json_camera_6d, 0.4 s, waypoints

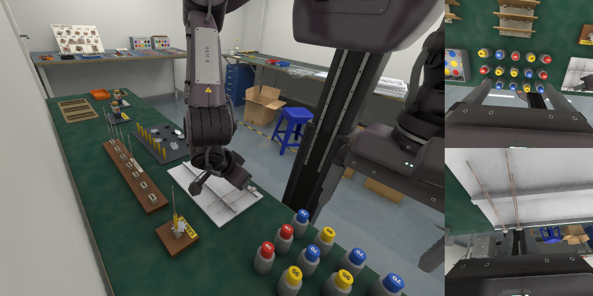R 57 94 584, 44 43 79, -65 -45 61, 23. L 195 99 263, -6 83 55, -65 -45 61, 110. Base. Camera 430, 6 -84 -54
{"right": {"position": [0.057, 0.094, 0.584], "rotation": [-0.620, 0.780, -0.080, -0.649, -0.454, 0.610], "gripper": 0.023}, "left": {"position": [0.195, 0.099, 0.263], "rotation": [-0.754, 0.320, -0.573, -0.654, -0.448, 0.610], "gripper": 0.110}, "base": [0.000, 0.000, 0.000]}

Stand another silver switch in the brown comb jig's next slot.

{"right": {"position": [0.055, 0.110, 0.593], "rotation": [-0.616, 0.784, -0.081, -0.650, -0.447, 0.614], "gripper": 0.009}, "left": {"position": [0.195, 0.099, 0.263], "rotation": [-0.754, 0.319, -0.574, -0.654, -0.447, 0.611], "gripper": 0.110}, "base": [0.000, 0.001, 0.000]}
